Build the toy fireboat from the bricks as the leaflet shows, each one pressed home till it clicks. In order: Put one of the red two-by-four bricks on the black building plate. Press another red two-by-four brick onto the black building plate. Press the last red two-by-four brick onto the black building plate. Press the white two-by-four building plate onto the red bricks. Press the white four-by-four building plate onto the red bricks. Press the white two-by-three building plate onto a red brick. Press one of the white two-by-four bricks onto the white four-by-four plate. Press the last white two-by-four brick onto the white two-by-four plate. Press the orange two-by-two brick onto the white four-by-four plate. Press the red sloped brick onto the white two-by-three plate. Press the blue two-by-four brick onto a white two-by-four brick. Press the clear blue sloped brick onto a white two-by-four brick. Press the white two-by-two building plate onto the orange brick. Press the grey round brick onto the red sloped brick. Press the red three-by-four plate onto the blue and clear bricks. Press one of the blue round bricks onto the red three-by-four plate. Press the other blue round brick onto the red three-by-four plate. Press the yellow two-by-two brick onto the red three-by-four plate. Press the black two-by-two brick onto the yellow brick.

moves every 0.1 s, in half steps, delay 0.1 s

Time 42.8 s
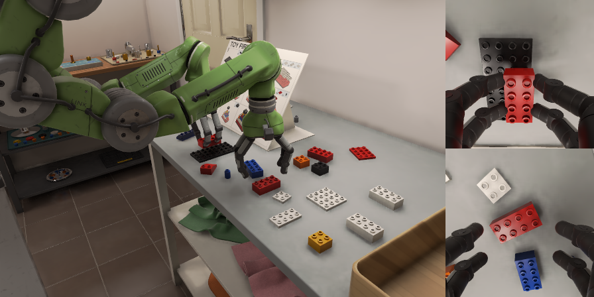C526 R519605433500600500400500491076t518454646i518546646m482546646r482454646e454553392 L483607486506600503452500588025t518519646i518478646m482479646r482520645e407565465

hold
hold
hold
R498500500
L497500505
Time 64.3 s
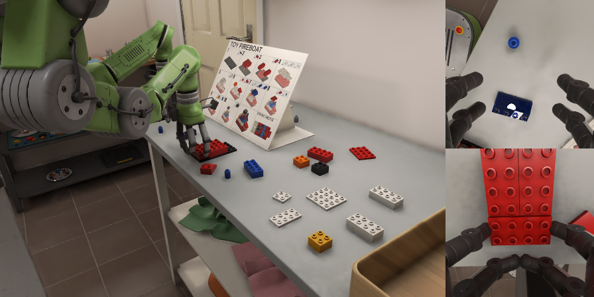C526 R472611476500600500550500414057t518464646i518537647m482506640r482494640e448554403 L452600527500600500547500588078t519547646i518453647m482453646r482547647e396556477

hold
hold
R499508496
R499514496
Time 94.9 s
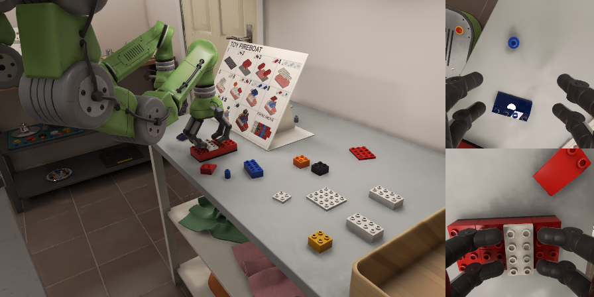C526 R484609480500600499412500452030t518477631i518523630m482523630r482477630e453560411 L452600527500600500547501588078t519547646i518453647m482453646r482547647e396555477

Rt500502500i500496500m500495500r500505500
Ri500496500m500495500r500505500
Rt500503500i500495500m500495500r500505500
Rt500504499m500495500r500505500
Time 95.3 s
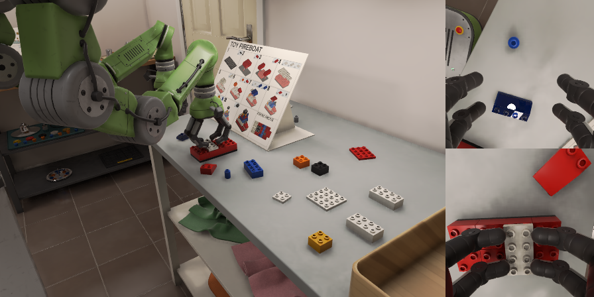C526 R484609479500600499412500452022t518480631i518519630m482517630r482482630e453560411 L452600527500600500547501588078t519547646i518453647m482453646r482547647e396555476

Rt500504499i500496500m500495500r500505500
Rt500504500i500495500m500495500r500505500
Rt500504500m500495500r500505500
Rt500504500i500495500m500495500r500505500
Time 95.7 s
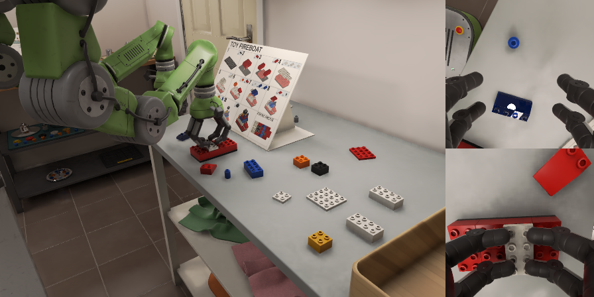C526 R484609479500600499412500452013t518484630i518514630m482512630r482488630e453560411 L452600527500600500547501588078t519547646i518453647m482453646r482547647e396555477

Rt500504500i500495500m500495500r500505500
Rt500504500m500495500r500505500
Rt500504500i500495500
Rt500504500i500496500
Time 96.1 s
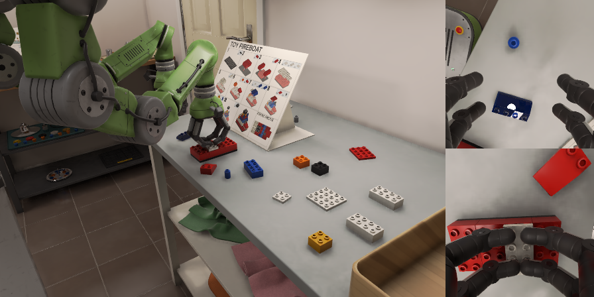C526 R484609479500600499412500452003t518489630i518508630m482507631r482493631e453560411 L452600527500600500547501588078t519547646i518453647m482453646r482547647e396555477

R498500500t500504500
R497502505t500500499i500499500r500502499
R495504509502500500500t500502498i500496498m500495497r500505497
R493504509m500494497
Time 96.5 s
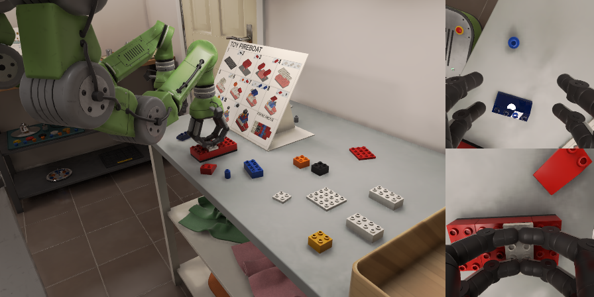C526 R484609480500600499412500452000t518493631i518506631m482506632r482493631e454561411 L452600526500600500547500588078t519547646i518453647m482453646r482547647e396555477

R495508505t500503499i500495497m500493497r500506497
R498512500t500502499i500497498m500495498r500505498
R497516496m500496498r500504498
R497522496
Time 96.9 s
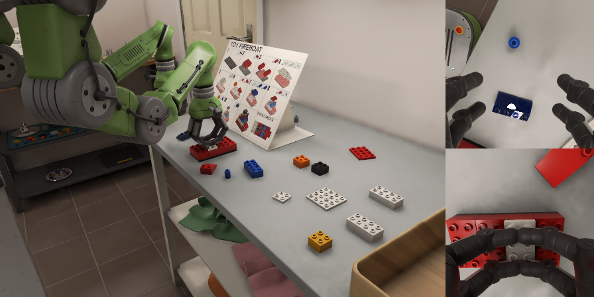C526 R484610482500600501412501452000t518492630i518505630m482506630r482494630e454561412 L452600526500600500547500588078t519547646i518453647m482453646r482547647e396555477

R497526494t500502499i500496498m500495498r500505498
R497528494t500504498i500493497m500492497r500508497
R497530492t500505498i500492496m500490496r500510496
R497534492
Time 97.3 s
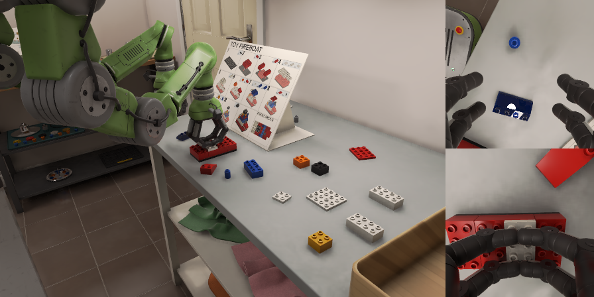C526 R484611482501600501412501452000t518493629i518504629m482506629r482494629e453561412 L451600526500600500547500588078t519547646i518453647m482453646r482547647e396555477

R496536490
R494536491496500503500i500493498
hold
hold
R496538490499500508500
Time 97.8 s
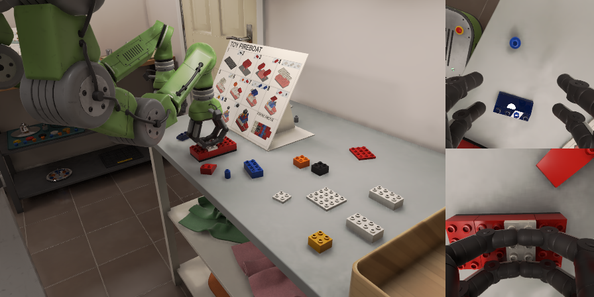C526 R484611482501600502412502452000t518493628i518504628m482505628r482494629e453562411 L451600526500600500547500588078t519547646i518453647m482453646r482547647e396555477

R496540490502500514500
R496540490501500516500
R496540490500500514500
R496540490500500510500
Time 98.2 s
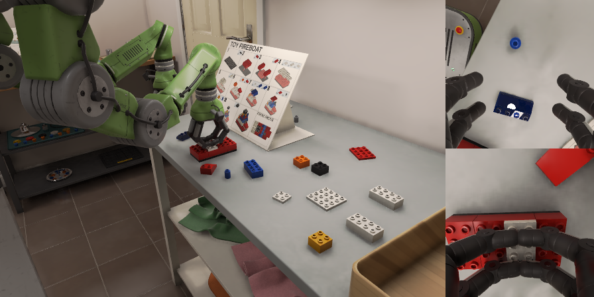C526 R484611482495600504412498452000t518493627i518504627m482505629r482495629e455562411 L451599526500600500547500588078t519547646i518453647m482453646r482547647e396555477

hold
R494540491493500497500
R494540491490500489500
R494540491
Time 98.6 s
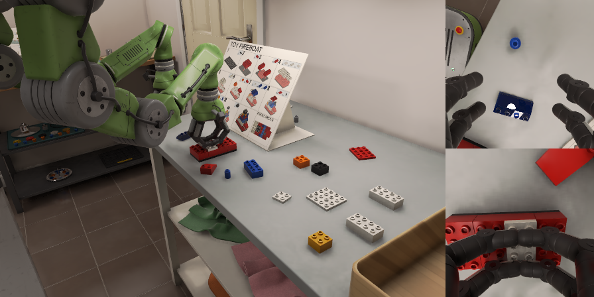C526 R484611482496600504412498452000t518494627i518505627m482505629r482495629e454562411 L451599526500600500547500588078t519547646i518453647m482453646r482547647e396555477

hold
R494540491496500503500
hold
hold
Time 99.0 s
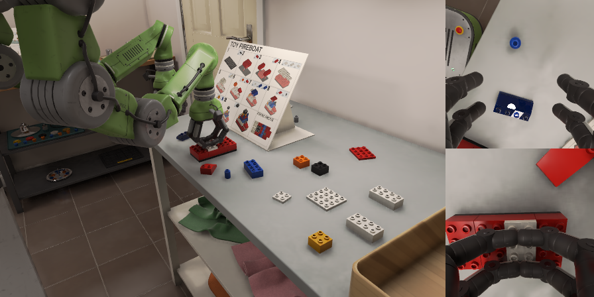C526 R484611482500600503412501452000t518493627i518504627m482505628r482494629e454562411 L451599526500600500547500588078t519547646i518453647m482453646r482547647e396555477

R497532492
R497522494
R499514496
R500506498
